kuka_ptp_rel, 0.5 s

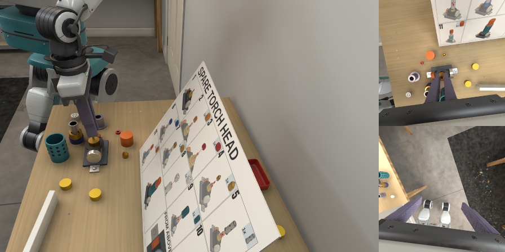R joints 123 13 -95 79 -58 98 -113, 439 -30 279, 0 0 -100, 0 -100 0, 128. L joints -34 129 12 94 120 -66 132, 437 459 86, -4 8 -100, 88 48 0, 12. Torso joints 312. Base. Camera 880 829 547, -75 -21 -63, -32 95 6

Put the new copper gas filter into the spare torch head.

R: PTP_REL {A1 -0.02, A2 -0.03, A3 -0.01, A4 -0.05, A5 -0.01, A6 0.01, A7 -0.03}
L: PTP_REL {A1 -1.51, A2 -0.08, A3 0.09, A4 0.04, A5 -0.49, A6 1.39, A7 0.35}
L: GRIP(0.0)
